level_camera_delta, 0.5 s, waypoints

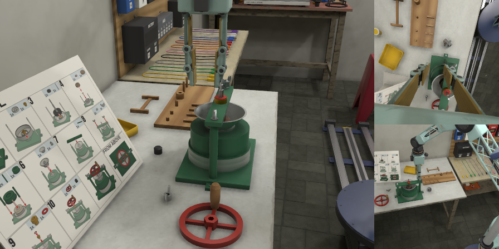R 44 326 978, 1 100 0, 98 -1 -21, 50. Camera 517, 0 43 90, 100 1 0

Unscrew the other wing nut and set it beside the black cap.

R532500474500500501501
